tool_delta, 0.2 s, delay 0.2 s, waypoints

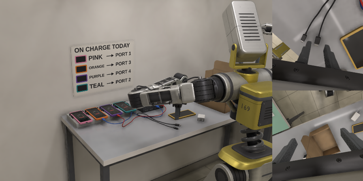R 635 379 1528, 0 100 0, -91 0 -42, 110. L 236 639 1402, -1 100 0, 28 0 96, 32. Base. Camera 1518, 1 33 94, 100 -2 0

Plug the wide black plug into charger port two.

R500500500 L500500504500500500498 B499500500
